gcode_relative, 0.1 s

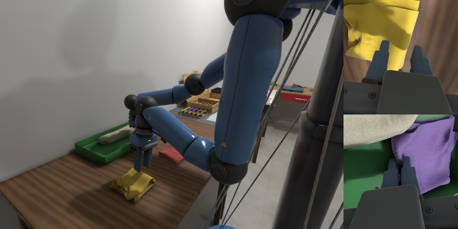R 650 -90 25, 14 -43 -89, 7 -89 45, 9. L 388 194 57, 0 12 -99, -9 -99 -12, 36. Base. Camera -2 626 456, 50 -80 -32, -84 -54 4

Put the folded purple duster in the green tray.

T1 G91 G1 X-0.4 Y0.9 Z0.2 A0.0 B0.0 C0.0 S4.4
